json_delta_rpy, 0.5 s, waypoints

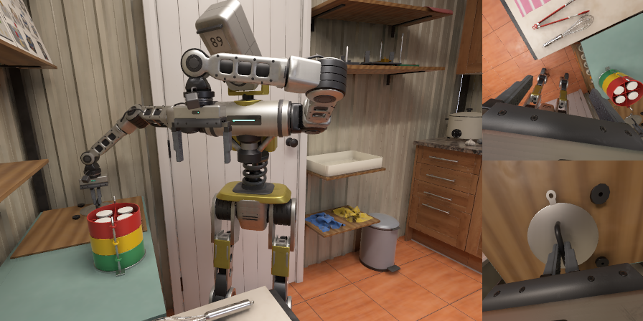R 24 -724 48, 0 0 -100, 60 -80 0, 9. L 403 -31 364, 0 0 -100, 0 -100 0, 110. Base. Camera 983 212 503, -94 -24 -23, -24 97 -3

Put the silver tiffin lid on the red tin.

{"right": {"position": {"x": 8.0, "y": 12.9, "z": 31.3}, "rotation": {"roll": 0.0, "pitch": 0.1, "yaw": 0.0}, "grip": 0.00}}
